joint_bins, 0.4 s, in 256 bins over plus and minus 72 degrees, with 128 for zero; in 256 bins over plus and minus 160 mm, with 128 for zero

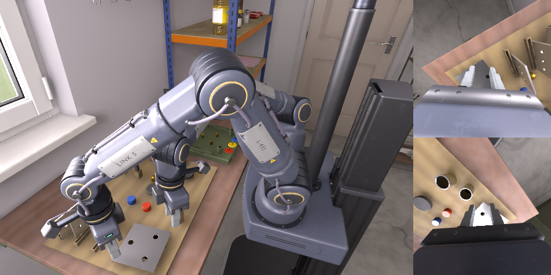R joints -48 78 37 53 -47 79 35, 330 317 941, 2 3 -100, -74 68 0, 34. L joints 13 26 -21 90 -9 57 -152, 432 440 934, -3 -3 -100, 81 -59 -1, 34. Torso joints 514. Base. Camera 112 713 1482, 26 -80 -54, -95 -31 2

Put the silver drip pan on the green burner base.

128 133 129 127 124 125 127 78 132 132 130 127 128 124 119 79 128 128 128 128
